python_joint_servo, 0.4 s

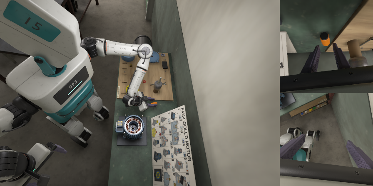R joints -4 122 36 116 -47 99 -139, 309 -315 357, 0 0 -100, 0 -100 0, 128. L joints 93 33 -126 112 44 -95 -38, 499 302 48, 49 59 -64, -77 63 0, 39. Torso joints 375. Base. Camera 556 -174 1019, -17 44 -88, 85 51 9
right.servo_j([-0.064, 2.134, 0.622, 2.022, -0.823, 1.734, -2.423])
right.gripper.move(0.128)
left.servo_j([1.616, 0.568, -2.198, 1.953, 0.760, -1.663, -0.667])
left.gripper.move(0.039)
torso.move(0.375)
base.move(0.000, 0.000, 0.000)

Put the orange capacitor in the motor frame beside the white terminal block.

left.servo_j([1.561, 0.542, -2.211, 1.912, 0.727, -1.646, -0.639])
